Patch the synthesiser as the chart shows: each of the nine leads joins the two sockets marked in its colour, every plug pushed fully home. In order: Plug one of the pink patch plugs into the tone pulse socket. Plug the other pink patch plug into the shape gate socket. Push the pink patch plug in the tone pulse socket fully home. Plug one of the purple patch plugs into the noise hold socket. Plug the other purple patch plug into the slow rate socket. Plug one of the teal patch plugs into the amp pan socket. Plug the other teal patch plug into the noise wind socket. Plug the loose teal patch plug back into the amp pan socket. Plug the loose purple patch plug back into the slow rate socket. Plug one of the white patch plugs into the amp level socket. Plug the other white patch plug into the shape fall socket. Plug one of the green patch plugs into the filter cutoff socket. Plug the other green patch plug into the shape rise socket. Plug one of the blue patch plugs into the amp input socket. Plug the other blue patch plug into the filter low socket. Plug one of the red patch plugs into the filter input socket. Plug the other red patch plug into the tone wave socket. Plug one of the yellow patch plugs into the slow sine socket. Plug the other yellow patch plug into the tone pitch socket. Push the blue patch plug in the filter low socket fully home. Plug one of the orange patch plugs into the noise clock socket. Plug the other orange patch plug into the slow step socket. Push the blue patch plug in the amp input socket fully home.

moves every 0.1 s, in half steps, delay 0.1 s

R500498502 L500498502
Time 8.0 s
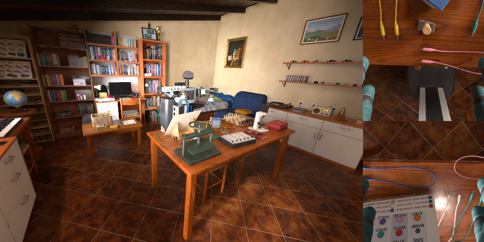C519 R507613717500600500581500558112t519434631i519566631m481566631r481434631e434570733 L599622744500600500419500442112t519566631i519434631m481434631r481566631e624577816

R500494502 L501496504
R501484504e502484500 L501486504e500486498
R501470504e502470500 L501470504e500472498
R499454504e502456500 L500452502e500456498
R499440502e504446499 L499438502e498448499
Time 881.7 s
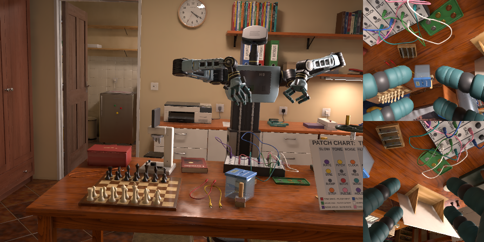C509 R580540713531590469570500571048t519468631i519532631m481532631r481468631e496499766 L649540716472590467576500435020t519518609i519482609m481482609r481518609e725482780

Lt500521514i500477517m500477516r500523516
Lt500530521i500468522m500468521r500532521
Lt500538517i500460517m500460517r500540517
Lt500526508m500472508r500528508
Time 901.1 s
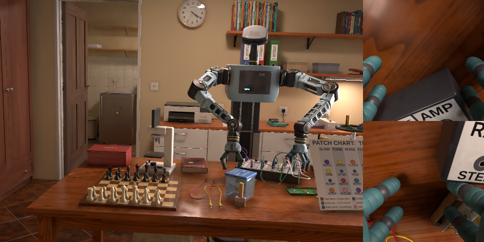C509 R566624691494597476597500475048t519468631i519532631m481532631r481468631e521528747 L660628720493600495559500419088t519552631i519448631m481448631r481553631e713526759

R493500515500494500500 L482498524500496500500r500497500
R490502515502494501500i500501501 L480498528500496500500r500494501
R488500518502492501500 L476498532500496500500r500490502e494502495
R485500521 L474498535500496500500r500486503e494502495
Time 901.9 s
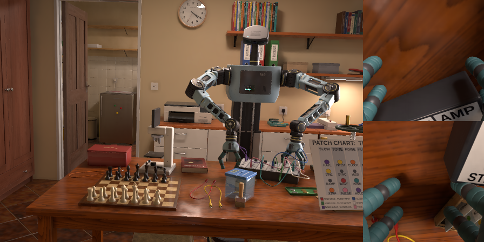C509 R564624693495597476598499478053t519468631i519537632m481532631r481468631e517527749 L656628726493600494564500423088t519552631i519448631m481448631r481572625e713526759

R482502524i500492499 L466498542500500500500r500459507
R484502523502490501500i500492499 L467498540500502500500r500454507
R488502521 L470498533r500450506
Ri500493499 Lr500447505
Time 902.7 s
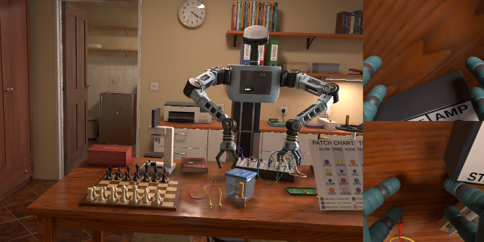C509 R561624696496597476599500483045t519468631i519529631m481532631r481468631e514527751 L653627732494600493568499427088t519552631i519448631m481448631r481562629e713527760

Ri500501500
hold
Ri500503501 L479502513
Ri500504501 L474502515
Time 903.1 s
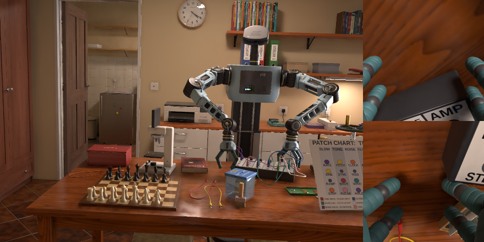C509 R561624696496597476599500483043t519468631i519527630m481532631r481468631e514527751 L653627732494600493568499427088t519552631i519448631m481448631r481557630e713527760

R495502509i500505501 L469502519503508503500
Ri500506501 L464502522
Ri500507501 L461502522503508503500
Ri500508501 L460502524
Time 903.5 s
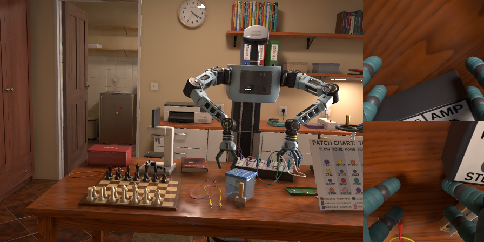C509 R560624697496597476599500484043t519468631i519527630m481532631r481468631e513527751 L652627733494600492569498428088t519552631i519448631m481448631r481558630e713527759

R497502510500496500500i500510501 L458502525504508501500
R494502513i500511501 L456500528
R492504516500494500500i500513501 L456500531503508503500
R490504518500492500500i500514501 L454500534503508503500
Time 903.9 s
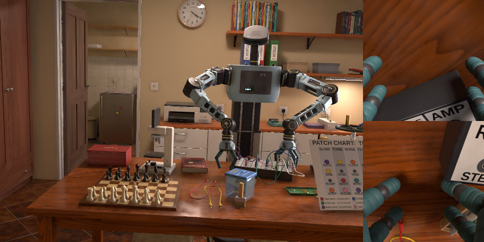C509 R560624697496597476599500484042t519468631i519526630m481532631r481468631e513526751 L650627735495600492571498430088t519552631i519448631m481448631r481559629e711529759

R491502521i500515501 L452500536503508503500
R489502522500492500500i500515501 L454500537503508503500
R491502524i500516501 L454500537
R491502524500492500500i500517501 L454500537503508503500
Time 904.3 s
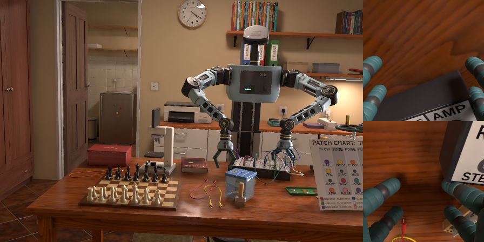C509 R558624698497597476599500487043t519468631i519527631m481532631r481468631e511526752 L646627739495600492573499432088t519552631i519448631m481448631r481560629e710530759

R494504523500492500500i500518501 L454500537
R492504525500492500500i500519500 L454500537503508503500
R492504525500492500500i500519500 L454500540
R491504526502492501500i500519500 L453500539502508501500e473512486
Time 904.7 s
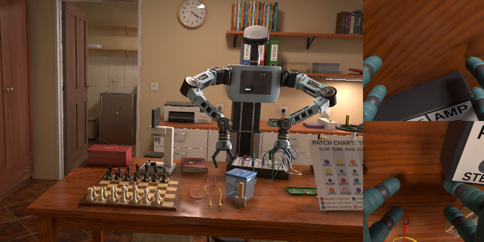C509 R556624699498597475599500489045t519468631i519529631m481532631r481468631e509525754 L643627743495600493575499434088t519552631i519448631m481448631r481562628e709532758

R494504523502492501500i500519500 L456500534e474508484
R498504522i500520500 L463500526
R500504518
Ri500520499
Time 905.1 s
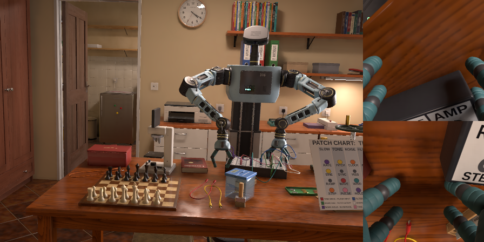C509 R554624700498597476600500491046t519468631i519530631m481532631r481468631e508525755 L641627746495600492577499436088t519552631i519448631m481448631r481562628e708533758

Ri500520499
R504504514500496500500
R504504514
hold
R504504511 L485500506
R503502505 L497498503
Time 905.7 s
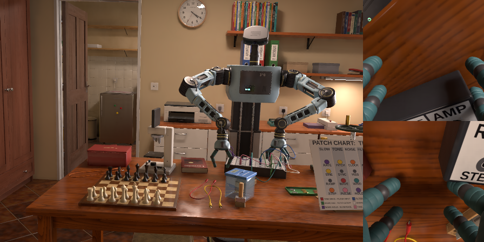C509 R554624700498597475600500492049t519468631i519533631m481532631r481468631e507525755 L640627747495600492576499435088t519552631i519448631m481448631r481561629e707533758

R503502500i500517499e512496489 L508498499
R502500494500498500500 L518498497
R502488491 L521490499
R503470490i500513499 L520478501
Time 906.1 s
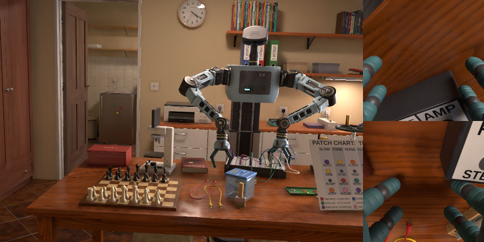C509 R554624700498597476600500492055t519468631i519539631m481532631r481468631e508525754 L644627745495600492575499433088t519552631i519448631m481448631r481547632e710532759

R501442493i500505500 L514452501502508501500r500466495
R497418497i500489501 L505426504r500474495e522456505
R496392499i500485501 L496402505r500482496e523444503
R494374501 L492386504r500494498
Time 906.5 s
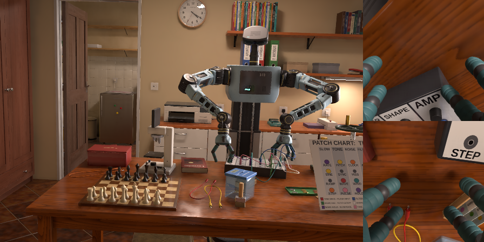C509 R555614698498597475600500493059t519468631i519543631m481532631r481468631e507521755 L647619745494600493573500432088t519552631i519448631m481448631r481522631e715527761

R498358499i500492500 L494372495r500524502
R503346500 L495360488r500532502
R506342502500498500500 L496356473499500502500r500528501
R509342508500492500500e482444522 L497356456496500505500e517434511
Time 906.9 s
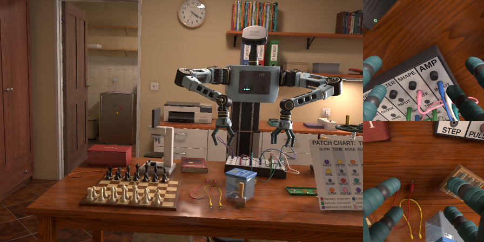C509 R554590698498597475600500493049t519468631i519533631m481532631r481468631e501512759 L645597744494600493572500431088t519552631i519448631m481448631r481540632e719517762

R524354518496476499500e485448521 L501360442490498510500r500508499e523436522
R546368532491454498500 L508362431484498516500
R565382543485436496500 L512362432479496519500
R577390551484424494500 L515358435477496522500
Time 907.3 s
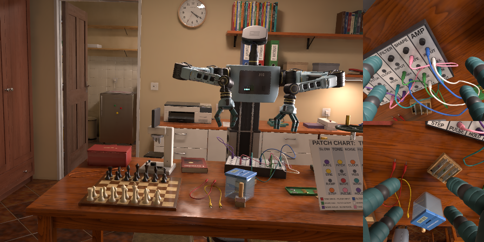C509 R559566701504596472600499509048t519468631i519532631m481532631r481468631e498504763 L646574734488598487573500432088t519552631i519448631m481448631r481552631e722507766

R583394553482420493500 L514358436475494521500
R586396553482418493500 L513360433475494521500
R577408548484426492500 L512376438479496519500e514472527
R563424539487438494500 L510400446482498516500
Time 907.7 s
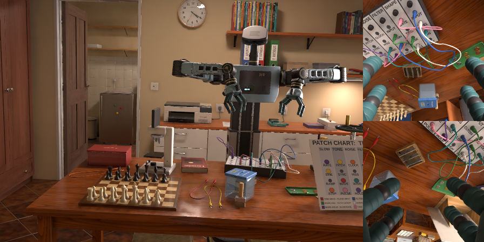C509 R573548709521592467585499552048t519468631i519532631m481532631r481468631e496500766 L648551722477593473575500434088t519552631i519448631m481448631r481552631e727501773

R542450527491458495500 L506434464488498511500
R521474515495476496500
R508490506
hold
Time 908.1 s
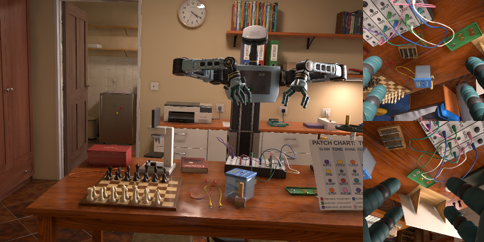C509 R580540713531590469571500570048t519468631i519532631m481532631r481468631e496498766 L649540716472590467576500435088t519552631i519448631m481448631r481552631e728499775

hold
R500500503500500500500 L500498503
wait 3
R500500503 L502500504
hold
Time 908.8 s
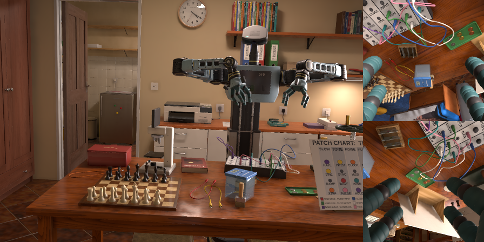C509 R580540713531590469570500571048t519468631i519532631m481532631r481468631e496498767 L649540716471590467576500435088t519552631i519448631m481448631r481552631e728498776

hold
hold
hold
B501501495
B503502484
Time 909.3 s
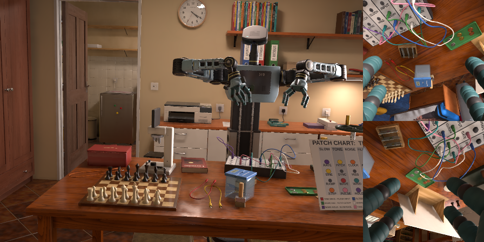C509 R580540714531590469571500571048t519468631i519532631m481532631r481468631e496498767 L649540716471590467576500435088t519552631i519448631m481448631r481552631e729499776

B506504469
B508505455
R500500500 L498500499 B511507443
B512508434
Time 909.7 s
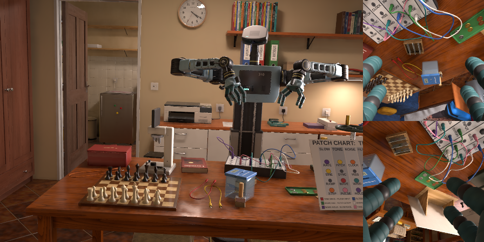C509 R571540715528590466577500563048t519468631i519532631m481532631r481468631e493498774 L639540710468590470569500427088t519552631i519448631m481448631r481552631e726499764

B514508428
B514508426
B514508426
B513508430
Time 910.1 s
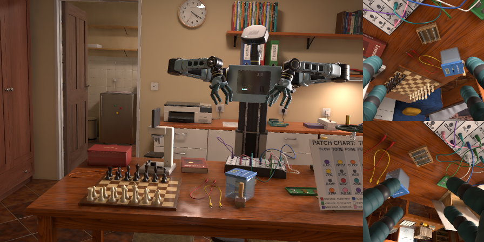C509 R552540719520590461589500546048t519468631i519532631m481532631r481468631e489498793 L618540701463590478552500415088t519552631i519448631m481448631r481552631e714499736

B512508437
B510506448
B507505460
B504503474
